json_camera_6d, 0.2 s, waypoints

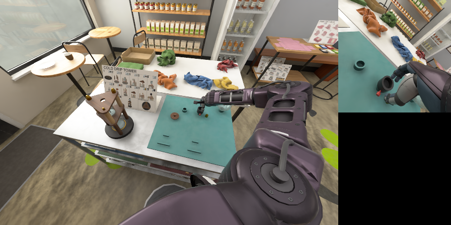R 220 -35 754, 1 62 79, 17 -78 61, 37, tips 13 14 104, 20 64 105, 5 64 105, -8 34 55, -18 33 50. Base. Head -28 52. Camera 1506, 0 -62 -78
{"arm": {"position": [0.220, -0.035, 0.754], "rotation": [-0.986, -0.125, 0.108, 0.165, -0.776, 0.608], "gripper": 0.037, "thumb": [0.013, 0.014, 0.104], "index": [0.020, 0.064, 0.105], "middle": [0.005, 0.064, 0.105], "ring": [-0.008, 0.034, 0.055], "little": [-0.018, 0.033, 0.050]}, "base": [0.000, 0.000, 0.000], "head": [-0.481, 0.900]}

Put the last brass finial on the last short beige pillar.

{"arm": {"position": [0.275, -0.011, 0.786], "rotation": [-0.976, -0.168, 0.136, 0.216, -0.767, 0.605], "gripper": 0.037, "thumb": [0.013, 0.014, 0.104], "index": [0.020, 0.063, 0.106], "middle": [0.005, 0.064, 0.105], "ring": [-0.008, 0.034, 0.055], "little": [-0.017, 0.033, 0.049]}, "base": [0.000, 0.000, 0.000], "head": [-0.481, 0.900]}
